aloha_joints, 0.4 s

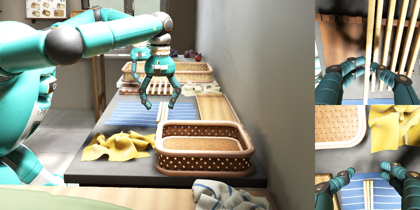R joints 121 69 -74 89 101 -96 -131, 572 -222 96, 0 0 -100, -100 1 0, 49, tips 0 -34 146, 12 33 147, -12 33 147. L joints 135 94 -100 118 -79 78 49, 480 302 59, 9 0 -100, 100 -1 9, 7, tips 0 13 145, 12 -12 147, -12 -12 147. Torso joints 327. Base. Camera 609 -1269 391, -4 96 -27, 100 4 0
[2.362, 1.643, -1.745, 2.059, -1.382, 1.361, 0.861, 0.06, 0.000, 0.013, 0.145, 0.012, -0.012, 0.147, -0.012, -0.012, 0.147, 2.116, 1.205, -1.287, 1.556, 1.755, -1.683, -2.291, 0.39, 0.000, -0.034, 0.146, 0.012, 0.033, 0.147, -0.012, 0.033, 0.147, 0.327, 0.000, 0.000, 0.000]

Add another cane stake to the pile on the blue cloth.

[2.395, 1.383, -1.736, 1.961, -1.348, 1.343, 1.021, 0.00, 0.000, 0.004, 0.142, 0.012, -0.004, 0.144, -0.012, -0.006, 0.144, 2.114, 1.205, -1.287, 1.556, 1.755, -1.681, -2.292, 0.40, 0.000, -0.034, 0.146, 0.012, 0.033, 0.147, -0.012, 0.033, 0.147, 0.327, 0.000, 0.000, 0.000]
